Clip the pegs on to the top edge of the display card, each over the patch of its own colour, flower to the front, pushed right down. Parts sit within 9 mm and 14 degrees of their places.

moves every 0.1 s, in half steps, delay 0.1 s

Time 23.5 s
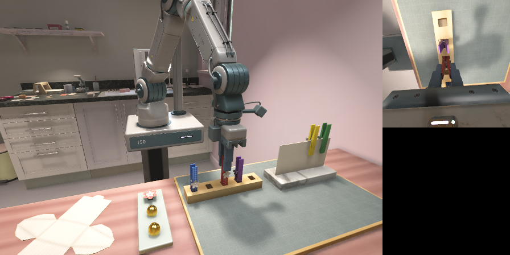C519 R519565356500600500528500404017e489451415

R500416500500472500500
R500412500500448500500
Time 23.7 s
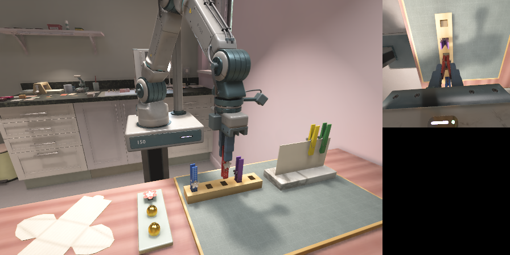C519 R519557356500600500532499405017e487448419

R506412500500422500500
R514416504500402500500
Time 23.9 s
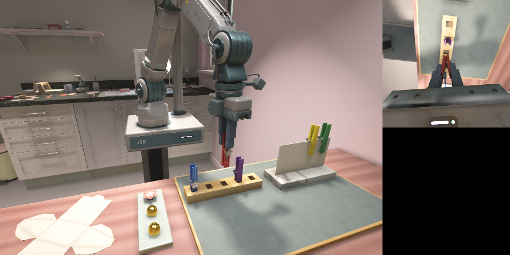C519 R519547356500600499552499415017e483445421

R535430509501390501500
R557448513500388500500
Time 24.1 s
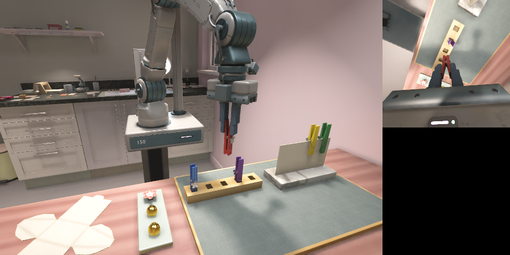C519 R521539357500600499579499439017e479443423

R576472518501386499500
R584488521501386499500
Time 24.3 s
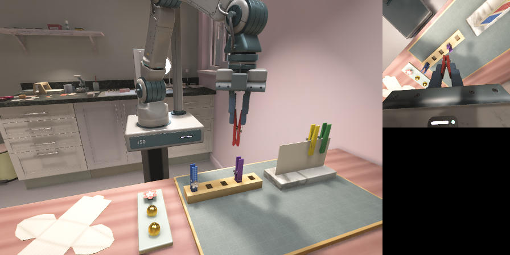C519 R528534358500600499597500475017e479443424

R587500522500386500500
R587504522499386499500
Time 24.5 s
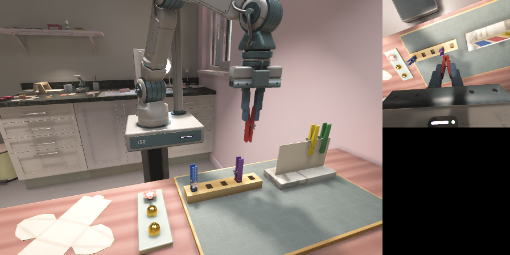C519 R537533360500600500599500516017e481444422

R585508523500386497500
R584508521501388499500
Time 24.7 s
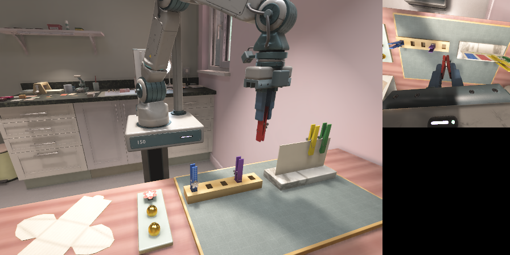C519 R546534363500600500584500554017e484447419

R585506520500388500500
R587506522499388499500
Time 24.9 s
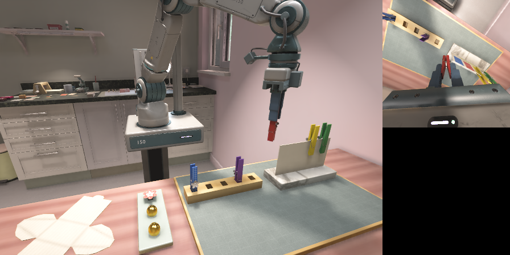C519 R555535365500600500556500583017e487450416

R585506523500392497500
R581506521500402497500
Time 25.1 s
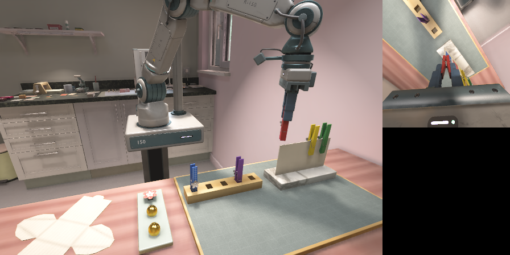C519 R564535367500600500519500598017e491453413

R566506516500428500500
R548504511500454500500
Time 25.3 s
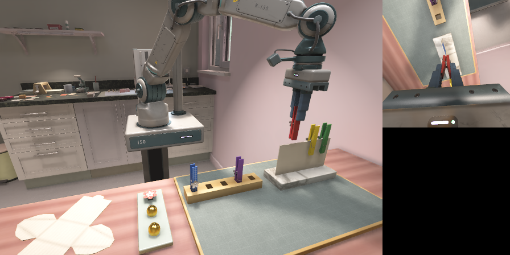C519 R572536369500600500486500599017e496458410

R525502507499478499500
hold
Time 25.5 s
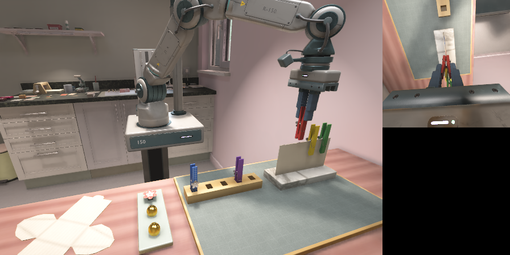C519 R576536370500600500473500596017e499461409

hold
hold
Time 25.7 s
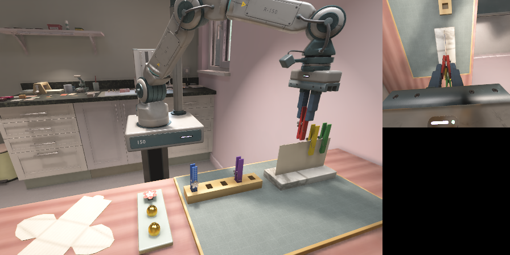C519 R577536370500600499472501596017e500461409

R501504499500500500508
R504510499
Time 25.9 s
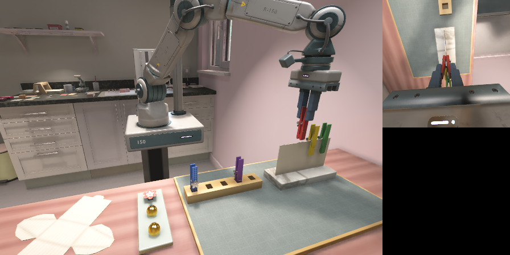C519 R577536370500600499472501596017e500461409

R503518500
R501524501
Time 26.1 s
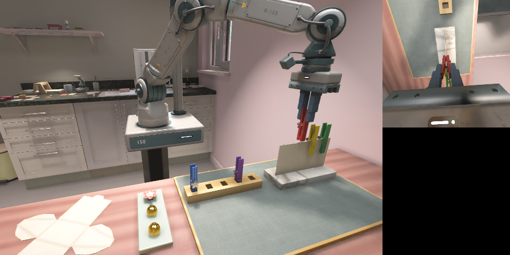C519 R577538370500600499472501596017e500462409

R500532500
R500538500
